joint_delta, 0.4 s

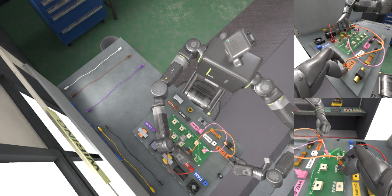R joints 92 7 -82 49 125 -67 -19, 567 90 75, -51 26 -82, 46 89 0, 2, tips 18 34 124, 17 56 126, 6 45 62, -10 43 55, -22 41 51. L joints 66 73 -58 89 132 -72 -25, 453 309 66, -40 -49 -77, -74 67 -4, 3, tips 15 -33 124, 16 -57 126, 6 -45 64, -10 -43 56, -22 -42 51. Torso joints 192. Base. Camera 738 -86 1169, -27 -19 -94, -56 83 -1

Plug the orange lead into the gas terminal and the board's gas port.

R493563474624454621640498t502516495i502482493m500499501r500500500l500500501 L460554498565501618559498t501492498i501508498m500500500r500500500l501501501 B500500500
